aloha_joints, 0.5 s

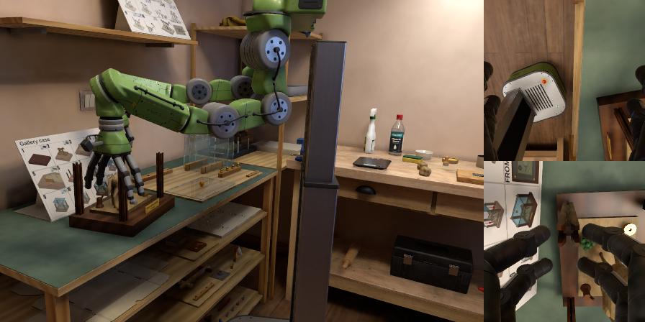R joints -19 39 35 28 130 128 -18, 637 -31 1037, 1 -8 -100, -98 18 -2, 29, tips 18 -20 146, 18 24 147, -18 20 147, -18 -20 146. L joints 35 -9 76 47 119 149 -120, 440 450 1045, 0 0 -100, 92 -39 0, 126, tips 18 74 147, 18 -74 147, -18 -74 147, -18 74 147. Torso joints 825. Base. Camera 20 1378 1356, 10 -97 -23, -99 -11 4
[0.614, -0.157, 1.319, 0.815, 2.071, 2.609, -2.090, 1.00, 0.018, 0.074, 0.147, 0.018, -0.074, 0.147, -0.018, -0.074, 0.147, -0.018, 0.074, 0.147, -0.324, 0.674, 0.607, 0.482, 2.266, 2.227, -0.309, 0.23, 0.018, -0.020, 0.146, 0.018, 0.024, 0.147, -0.018, 0.020, 0.147, -0.018, -0.020, 0.146, 0.825, 0.000, 0.000, 0.000]

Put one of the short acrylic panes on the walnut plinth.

[0.614, -0.159, 1.319, 0.816, 2.071, 2.609, -2.089, 1.00, 0.018, 0.074, 0.147, 0.018, -0.074, 0.147, -0.018, -0.074, 0.147, -0.018, 0.074, 0.147, -0.209, 0.363, 1.003, 0.521, 2.132, 2.424, -0.651, 0.01, 0.018, -0.007, 0.143, 0.018, 0.002, 0.142, -0.018, 0.002, 0.142, -0.018, -0.003, 0.142, 0.825, 0.000, 0.000, 0.000]
